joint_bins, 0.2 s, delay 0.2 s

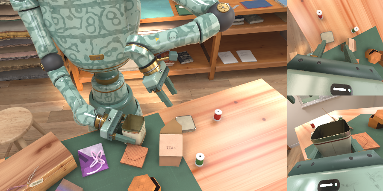R joints 15 -5 -32 64 -97 42 -112, 431 141 39, 35 92 -17, 93 -36 -1, 76. L joints 73 46 -91 124 104 -143 20, 397 274 169, 21 48 -85, 92 -38 1, 57. Torso joints 378. Camera 1002 176 727, -75 0 -67, 6 100 -6

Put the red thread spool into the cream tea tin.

128 128 128 128 128 128 128 152 108 150 131 129 83 155 97 153 128
